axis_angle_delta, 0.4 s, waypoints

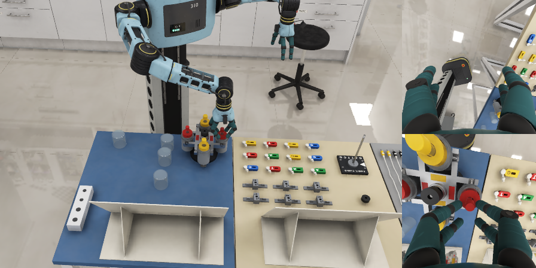R 518 -30 147, 1 3 -100, 36 93 3, 22, tips 19 -19 131, 19 19 131, -19 18 131, -19 -18 131. L 303 390 305, 0 0 -100, 96 -26 0, 112, tips 19 66 131, 19 -66 131, -19 -66 131, -19 66 131. Base. Camera 1500 -667 1226, -64 35 -68, 46 89 2

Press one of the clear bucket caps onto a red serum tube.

right position: -2.0 -2.6 3.3; rotation: -0.17 -0.28 -0.94 0.8; gripper: 5.6; thumb: 0.0 -1.7 0.0; index: 0.0 1.7 0.0; middle: 0.0 1.8 0.0; ring: 0.0 -1.8 0.0
left position: 0.0 0.0 0.0; rotation: 0.79 0.61 -0.02 0.1
base: 0.0 0.0 0.0
